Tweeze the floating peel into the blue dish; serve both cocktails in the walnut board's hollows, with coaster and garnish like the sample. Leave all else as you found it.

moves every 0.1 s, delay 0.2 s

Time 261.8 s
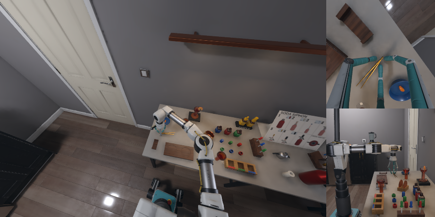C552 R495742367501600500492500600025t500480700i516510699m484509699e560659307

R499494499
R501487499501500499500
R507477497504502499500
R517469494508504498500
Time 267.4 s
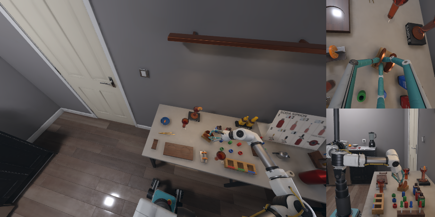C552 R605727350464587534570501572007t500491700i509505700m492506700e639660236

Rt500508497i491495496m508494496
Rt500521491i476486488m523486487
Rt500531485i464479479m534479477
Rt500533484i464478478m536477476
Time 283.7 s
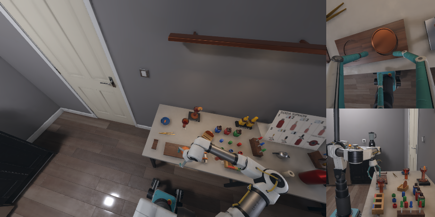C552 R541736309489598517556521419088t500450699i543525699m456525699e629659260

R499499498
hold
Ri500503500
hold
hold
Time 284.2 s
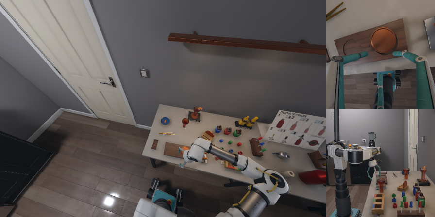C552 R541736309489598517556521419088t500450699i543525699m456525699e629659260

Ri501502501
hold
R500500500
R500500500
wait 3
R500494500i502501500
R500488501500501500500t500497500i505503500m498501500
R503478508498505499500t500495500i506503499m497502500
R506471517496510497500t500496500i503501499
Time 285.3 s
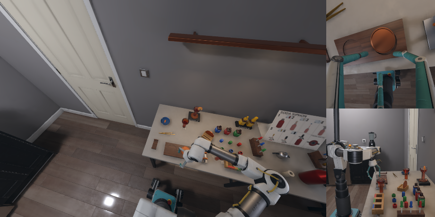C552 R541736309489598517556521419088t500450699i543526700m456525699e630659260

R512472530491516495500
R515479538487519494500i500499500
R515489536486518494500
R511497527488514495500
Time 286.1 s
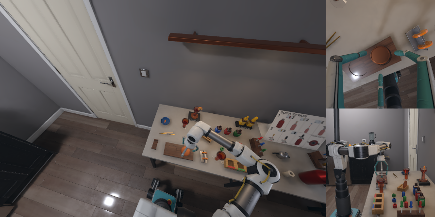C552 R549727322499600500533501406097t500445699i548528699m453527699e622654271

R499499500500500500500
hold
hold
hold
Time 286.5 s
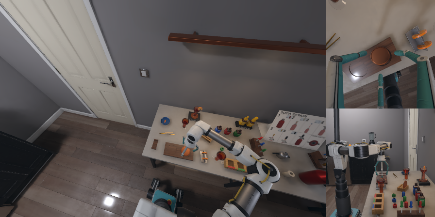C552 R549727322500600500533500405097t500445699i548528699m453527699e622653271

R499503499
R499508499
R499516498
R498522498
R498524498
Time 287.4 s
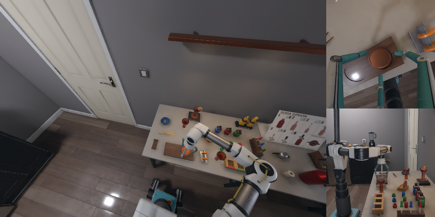C552 R549734322500600500533500405097t500445699i548528699m453527699e622657271

hold
hold
hold
hold
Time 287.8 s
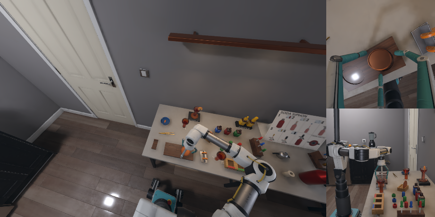C552 R549738322500600500533500405097t500445699i548527699m453527699e622658271

Ri499500501m499501500
R499501500
hold
hold
R499500499500500500500
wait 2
Rt500503500i498498500m503498500
Rt500505500i496497500m505497500
R499500498t500505500
R499500497t500505500m505498500
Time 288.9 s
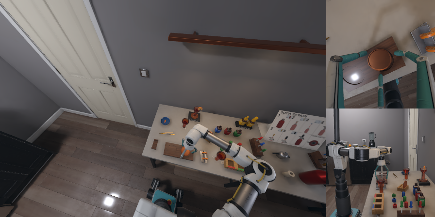C552 R549738322500600500533500405095t500447699i547527700m453527699e621658272

R499500497t500503500i495498500m504498500
R499500496
Ri495498500
R499500496t500504500i495498500m505497500
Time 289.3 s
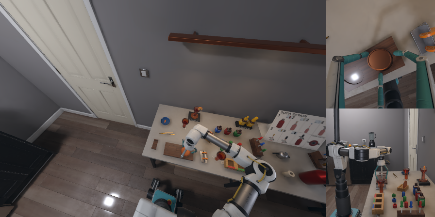C552 R549738321500600500533500406088t500452699i546525699m457525699e622658271

Rt500509499i489495499m511494499
R499501497t500499500i497499500m500501500
Rt500497500i498500500
R499500499i502502501m494504501
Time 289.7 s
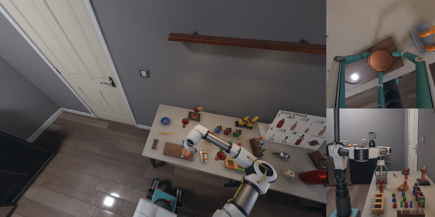C552 R549738320500600500533500406073t500458699i540522699m464520699e622658271

Rt500498500i502503501m495503501
Rm495503501
Rm495503501
Ri503504501
hold
Rm496502500
Ri503503500
R499498499t500497500i506505500m494503500
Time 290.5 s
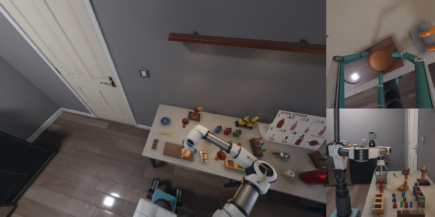C552 R549737320500600500533500406083t500453699i540523700m458525700e622658271

R499496499i506505500
R499491499i506505500m495502500
R499485499i501500500m501499500
R499480499i498498500m503498500
R498478499i497497500
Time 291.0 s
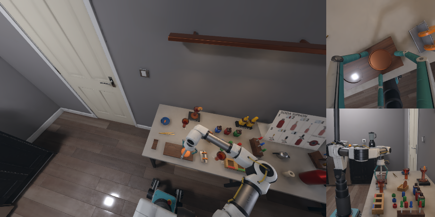C552 R549737320500600500533500406093t500450699i546528700m453527700e622658271

R498479500m502499500
R498483500
R499488500m501500500
hold
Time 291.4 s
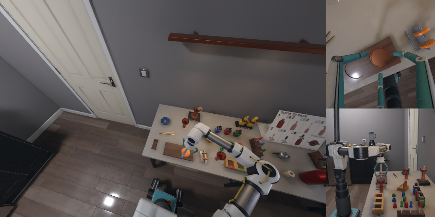C552 R549730320500600500533500405089t500450699i544526700m456525700e622655270

hold
hold
hold
hold
hold
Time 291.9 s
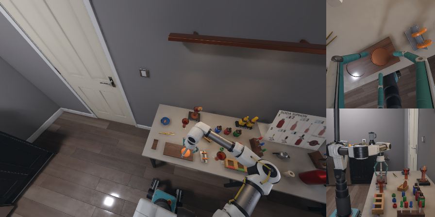C552 R549728320500600500533500405089t500450699i544526700m456525700e622654270

hold
R504497501502495499500t500506500i495497500m505497500
R512495503505489498500t500511500i491494500m510494500
R524492508510479497500t500512500i490494500m510494500
R536489512513469495500t500512500i490494500m510494500
R546486516515460493500t500512500i489494500m511494500
R553485518516455492500t500512500i489494500m511494500e529494448
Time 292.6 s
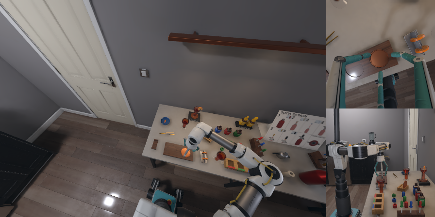C552 R553727321501600504542504409069t500460699i536521700m464521700e624653267

R557484520515452491500t500512500i489494500m511494500
R560484521515450491500t500510500i490494500m510494500
R562484522513449491500t500508498i490494497m511494497
R563485524512449491500t500501500i499499500m502499500
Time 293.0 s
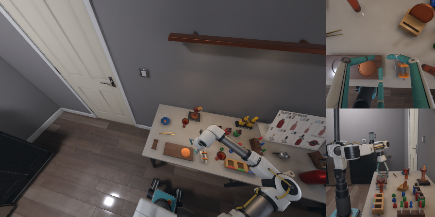C552 R569723328502598522578512439040t500475699i523514700m477513700e633651253

R563486525511449492500t500502500i496498499m504498499
R563486526511450494500t500512497i485491495m515491495
R563488527511450496500t500500501i500500501m500500501
R561491527511451497500t500497501i504502502
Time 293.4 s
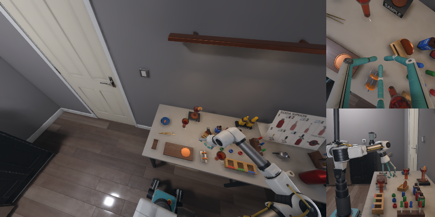C552 R588718337495594534599509491025t500481699i516510699m484509699e639653237

R556495528511454499500
R549500528511457500500
R537504524509465501500
R524505518507474501500e495509519
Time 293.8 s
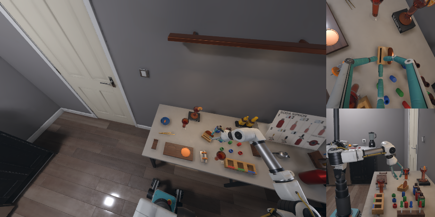C552 R606715346478590537590504543022t500482699i515509699m485509700e640658232

R512504510505485501500
hold
hold
hold
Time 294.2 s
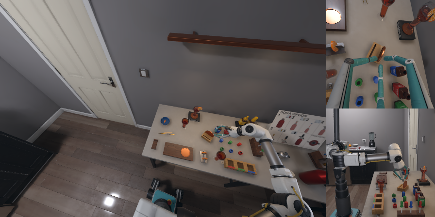C552 R615716352464587535571501570023t500482699i516509700m485509700e638661238

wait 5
R499498499
hold
hold
R497502501
R495507503
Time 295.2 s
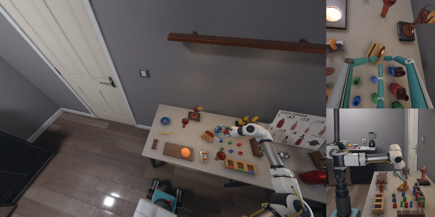C552 R616716352464586535570500572023t500482699i516509700m485509700e638661238

R491515506499499500500
R489521509
R488522509
R489520508500499499500
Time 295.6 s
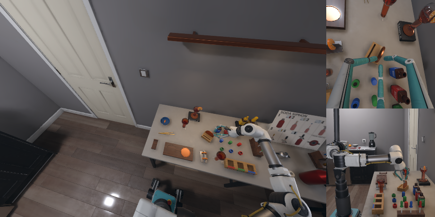C552 R614719354463586535569501572023t500482699i516509700m485509700e638662239

R492514505
R495508503
R496504501
hold
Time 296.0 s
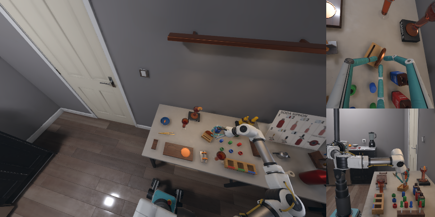C552 R612725356464587534569501573023t500482699i516509700m485509700e636664242

hold
Rt500502500i498499500m503498500
Rt500504500i496498500m505497500
Rt500504500
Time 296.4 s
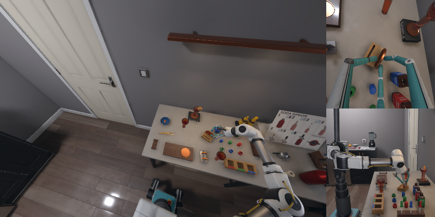C552 R611726356464587534569500573023t500482699i516509700m485509700e636665242

Rt500504500i496498500m505497499
Rt500504500i496497500m505497499
Rt500504500i496497500m505497500
Rt500504500i496497500m504498500
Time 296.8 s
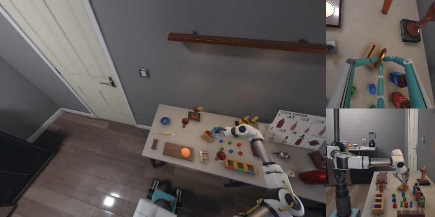C552 R611726356464587534569500573012t500487699i511506700m490506700e636665242

Rt500505500i495498500m504497500
Rt500499500i495498500m504497500
Rt500511495i486492493m514491493
R499499499t500523490i474483485m528483484
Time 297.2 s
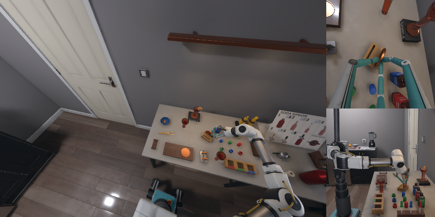C552 R611726356464587534569500573005t500490700i507504700m494504700e636665242

Rt500533484i463478475m539477474
Rt500531485m537478475
Rm537478476
hold
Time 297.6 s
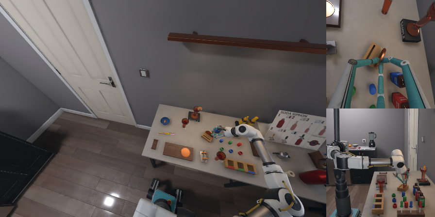C552 R611727356464587534569500573000t500492698i504503698m497503699e636665242

Ri464478477
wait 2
R499492499
R498486499500501500500
R492475497500504500500
R483468493499508500500
R468467487498515500500
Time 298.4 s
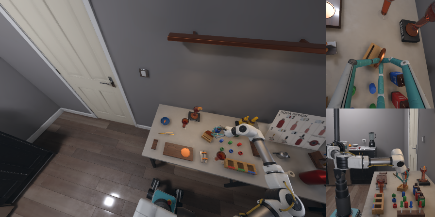C552 R611724356464587534569500572000t500492698i504503698m497503699e636664242

R454470481497521501500
R442480476497526503500
R435488474497529506500e505488482
R431495472497529509500
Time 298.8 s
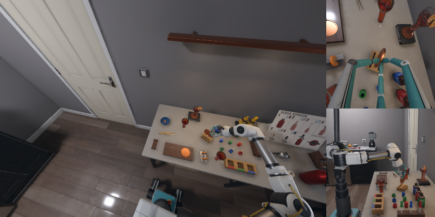C552 R602715353470587538580502560000t500493698i504503698m497503699e638660238

R430498471497529513500
R430501471497528517500
R431504471498528520500
R432506471497526523500
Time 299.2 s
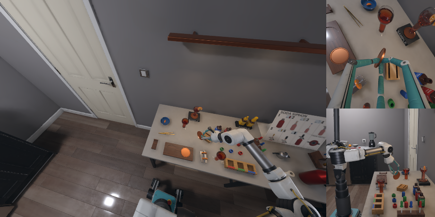C552 R581714345475586544594511531000t500493698i504503698m497503699e639656234

R432508471497525526500
R433509471495524530500e501511493
R434511472495522533500
R435514472493520536500
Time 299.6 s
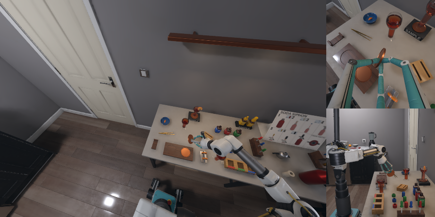C552 R559716337468580551593535503000t500493698i504503698m497503699e640658233

R437517472493518539500
R441521474491516540500
R447524477491513539500
R459523482492509533500
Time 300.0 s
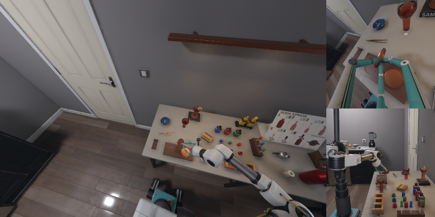C552 R538720329451567555571568481000t500493698i504503698m497503699e640664231

R471519487494506525500
R484512493
R491506496499502507500e500504496
Re500500498
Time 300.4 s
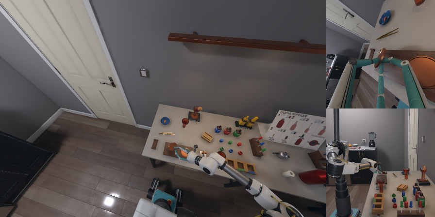C552 R525726324435552556541585468000t500493698i504503698m497503699e639674228

hold
hold
hold
hold
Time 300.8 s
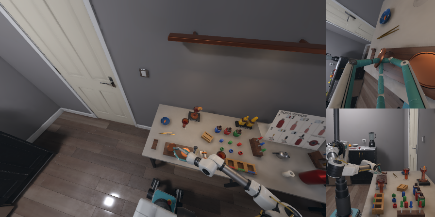C552 R524727323434550556538587468000t500493698i504503698m497503699e639676227

hold
hold
R497499499
R496499499
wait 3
R497502499
R497506498
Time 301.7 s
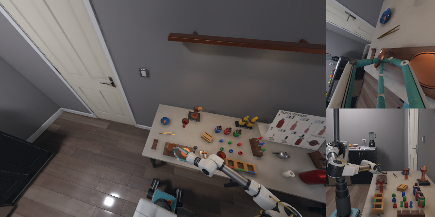C552 R523727323434550556538587468000t500493698i504503698m497503699e639676228

R497512498
R497515497
R497513498
R498509498
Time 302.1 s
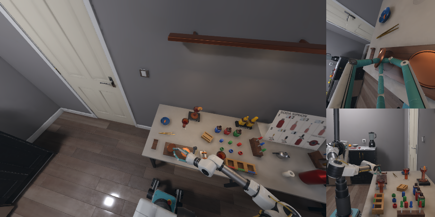C552 R523730323434550556538587468000t500493698i504503698m497503699e639677228

hold
R498502499t500522490i472483484m529482483
R497500499t500508498i490494496m510494496
Rt500499500i501500500m499500500
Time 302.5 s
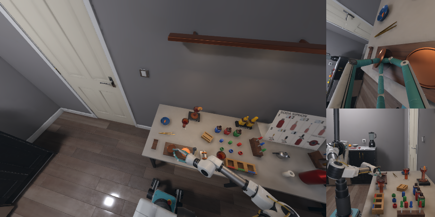C552 R523733323434550556538587468000t500493698i504503698m497503699e638678228

Rt500499500i501500500m499501500
Rt500499499i501500499m499500499
Rt500499499i501500499m499500499
Rt500498500i501500500m499500500
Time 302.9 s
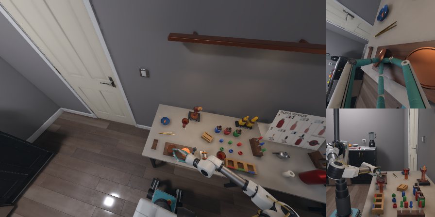C552 R523733323434550556538587468004t500490698i506505699m495505699e638678228

Rt500499500
Rt500497500i504502500m496502500
R497499500t500496501i506503500m493503500
R496498501t500497501
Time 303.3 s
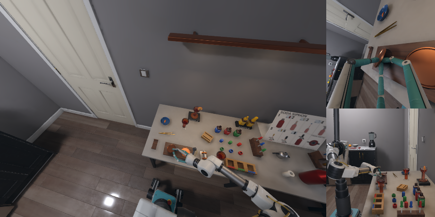C552 R523733323434550556538587468006t500488698i507505699m494505699e638678228

R495498501t500493502i508504501m491504501
R495498501t500496501i505502501m495502501
R495498501t500491500i508504500m492503500
R495498501t500497500i503501500m498500500
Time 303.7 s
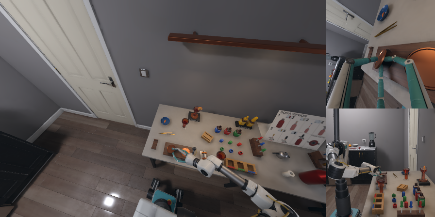C552 R523733323434550556538587468023t500482699i515509699m485510700e638679228

R495497502t500493500i506503500m494503500
R495497502t500497500i503501500m497501500
R495497502t500492500i507504500m491504500
R495498501t500498500i503501500m497501500
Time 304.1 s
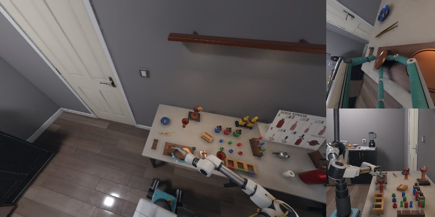C552 R522733324434550556538587468034t500476699i519512699m481512700e638679229

R495498501t500494500i506503500m494503500
R495498501t500497500i503501500m498501500
Rt500492500i507504500m493504500
Rt500489500i510505500m490505500
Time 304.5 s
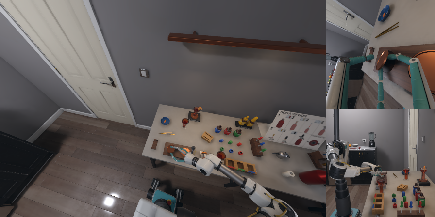C552 R521732325434550556538587468049t500469699i526516699m473516700e638679231

R497499500t500484500i514508500m486508500
Rt500487500i512507500m488506500
Rt500493500
Ri503501500
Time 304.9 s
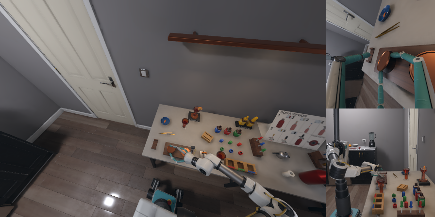C552 R521732325434550556538587468078t500454700i539523700m461523700e638680231

hold
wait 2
R500494497
R502488496499500499500
R506477495498502498500
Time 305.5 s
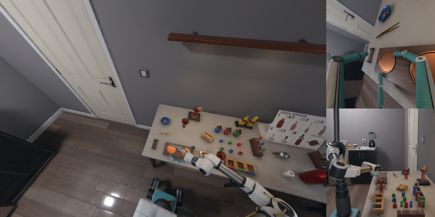C552 R521732325434550556538587468088t500450699i544525699m456525700e637680231

R508467496496503495500
R512461503492507491500e503472507
R515458512488511487500e500466523
R519460525485516484500e494463541
